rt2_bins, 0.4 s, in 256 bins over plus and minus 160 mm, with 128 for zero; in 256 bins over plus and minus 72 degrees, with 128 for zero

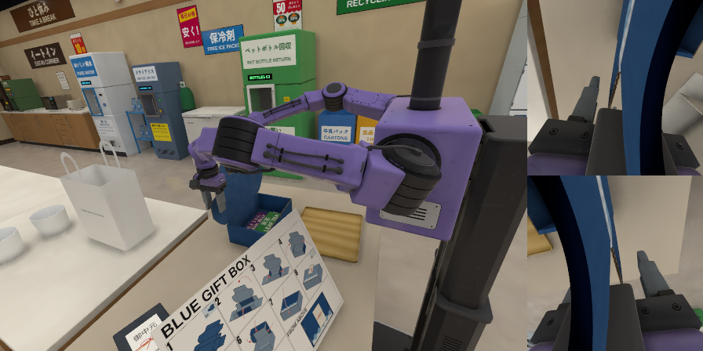R 637 -161 195, -1 0 -100, 100 8 -1, 63. L 609 180 195, -1 0 -100, -100 -8 1, 45. Base. Camera 59 687 637, 50 -75 -43, -85 -52 -9

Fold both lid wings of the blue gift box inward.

0 128 128 128 128 128 128 84 128 128 128 128 128 128 132 128 128 128
